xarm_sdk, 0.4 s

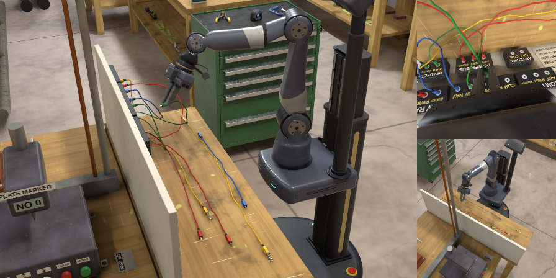R 518 -65 220, 55 13 -82, -20 98 1, 11. Base. Camera 890 1478 1051, -27 -80 -53, -94 33 -3
arm.set_servo_cartesian([518.2, -65.0, 219.9, 179.2, 34.6, -168.6])
arm.set_gripper_position(88)
base.move(0.0, 0.0, 0.0)

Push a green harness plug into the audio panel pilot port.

arm.set_servo_cartesian([590.4, -77.9, 207.4, 179.4, 34.7, -179.8])
arm.set_gripper_position(0)
